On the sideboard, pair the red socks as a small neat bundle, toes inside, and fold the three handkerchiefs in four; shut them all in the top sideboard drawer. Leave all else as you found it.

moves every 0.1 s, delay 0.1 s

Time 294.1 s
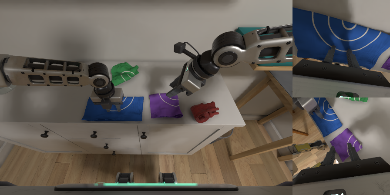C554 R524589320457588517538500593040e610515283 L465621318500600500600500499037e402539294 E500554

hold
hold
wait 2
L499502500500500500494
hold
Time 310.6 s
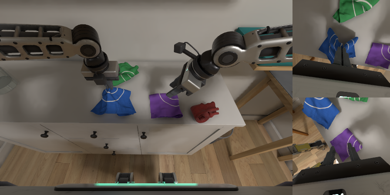C554 R524589320457588517538500593040e610515283 L465595330500599517600500499002e400527293 E500554

L499486499504500500500
L499486499504500500500
L499486499505500500500
L498486499505500500500
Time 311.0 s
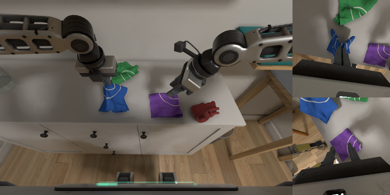C554 R524588320457588517538500593040e610515283 L464587330500597524600500499002e398522291 E500554

L498485499504500500500
L499485498504500500500
L499486498505500500500
L498486499505500500500
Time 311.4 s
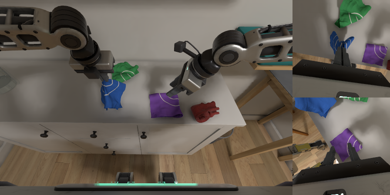C554 R524588320457588517538500593040e610515283 L464581329501595530600500499002e396520289 E500554

L498485499505500500500
L499487499504500500500
L500492499
hold
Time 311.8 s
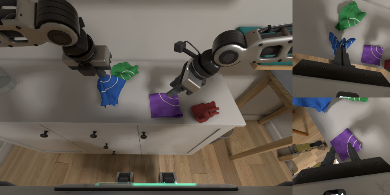C554 R524588320457588517538500593040e610515283 L463575328501593537600500499002e394518287 E500554

L500500500
hold
hold
hold
